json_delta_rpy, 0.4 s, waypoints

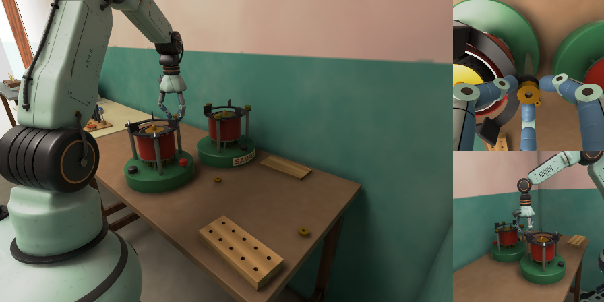R 478 129 224, 0 0 -100, 64 -77 0, 31, tips 0 -23 146, 20 12 146, -20 12 146. Base. Camera -246 -485 506, 79 44 -43, 48 -88 -2

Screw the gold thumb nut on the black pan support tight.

{"arm": {"position": {"x": 0.4, "y": -0.8, "z": 0.0}, "rotation": {"roll": -0.5, "pitch": 0.0, "yaw": 51.8}, "grip": 0.23, "thumb": {"thumb_x": 0.0, "thumb_y": -0.2, "thumb_z": 0.0}, "index": {"index_x": 0.2, "index_y": 0.4, "index_z": 0.0}, "middle": {"middle_x": -1.0, "middle_y": 0.0, "middle_z": 1.0}}, "base": {"forward": 0.0, "left": -0.1, "turn_left": 0.0}}
